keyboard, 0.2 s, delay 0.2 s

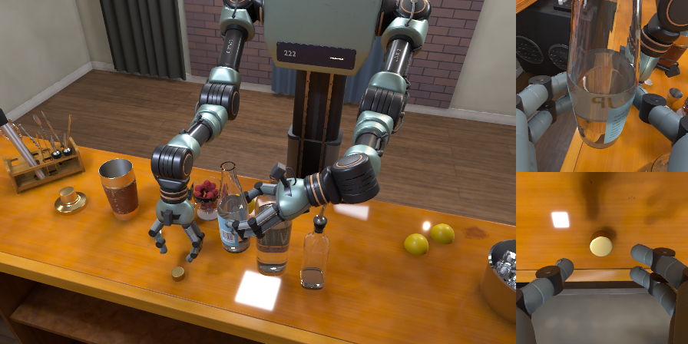R -186 735 649, -4 98 -18, 97 0 -23, 53, tips 0 -36 145, 12 35 147, -12 35 146. L -34 543 575, -90 43 6, 6 -2 100, 51, tips 0 34 145, 12 -34 147, -12 -33 147. Camera 815, 0 61 79, 100 -1 0

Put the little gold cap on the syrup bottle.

R> a1 f12 s2 x7 thumb 0 5 0 index 0 -5 0 middle 0 -5 0 L> x15
